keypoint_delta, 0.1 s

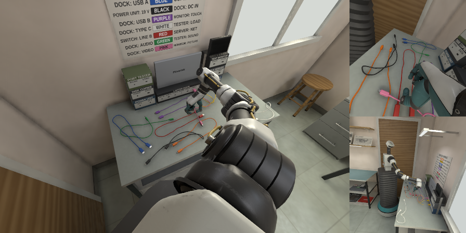R 120 636 540, 7 96 -26, -96 -1 -29, 15, tips 17 26 106, 17 68 107, 7 44 74, -10 40 66, -21 39 59. Base. Head -50 50. Camera 1493, 1 78 63, 100 -1 0

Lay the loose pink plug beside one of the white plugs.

R532521491502499496502499496t499500501i500500500m500500500r500500500l500500500 B500500500 E501500
